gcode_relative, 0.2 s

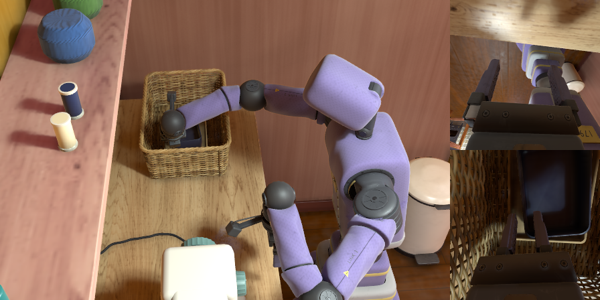R 511 -294 54, 8 -57 -82, -99 -14 0, 22. L 271 150 107, 0 0 -100, 0 -100 0, 68. Camera 405 878 1138, -3 -71 -70, -100 6 -2

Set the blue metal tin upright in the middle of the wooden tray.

T1 G91 G1 X-3.7 Y13.5 Z25.6
